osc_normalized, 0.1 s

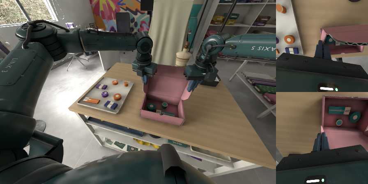R 517 -134 183, 5 1 -100, -28 96 -1, 2. L 517 97 181, 19 -5 -98, -29 -96 -1, 2. Base. Head 16 42. Camera 109 23 481, 71 20 -67, 27 -96 0

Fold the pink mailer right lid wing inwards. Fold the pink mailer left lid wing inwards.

[-0.031, 0.020, -0.012, 0.013, -0.061, -0.122, 1.00, -0.032, -0.017, -0.015, -0.012, -0.057, 0.117, 0.99, 0.000, 0.000, 0.000, 0.000, 0.000]
